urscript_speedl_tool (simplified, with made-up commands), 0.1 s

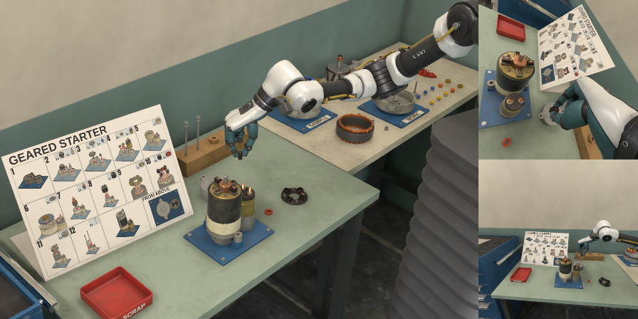R 47 927 1423, 0 100 0, -99 0 -16, 0, tips 15 35 124, 16 56 126, 7 43 69, -10 41 62, -21 40 56. Base. Camera 1107, 3 56 83, 100 -5 0

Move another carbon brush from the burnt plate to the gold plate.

speedl(in_tool([0.064, 0.037, -0.088, 0.06, -0.03, 0.74]), a=5)
rq_move(255)
set_thumb([0.000, 0.000, 0.000])
set_index([0.000, 0.000, 0.000])
set_middle([0.000, 0.000, 0.000])
set_ring([0.000, 0.000, 0.000])
set_little([0.000, 0.000, 0.000])
set_base([0.000, 0.000, 0.00])
